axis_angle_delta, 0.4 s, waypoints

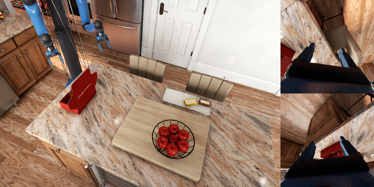R 445 -230 157, 42 0 -91, 0 100 0, 81. L 444 229 156, 42 0 -91, 0 100 0, 81. Base. Camera 1801 -349 1123, -53 40 -75, 57 82 4

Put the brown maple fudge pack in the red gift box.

right position: 0.0 0.0 0.0
left position: 0.0 0.0 0.0
base: -3.2 8.8 -5.2
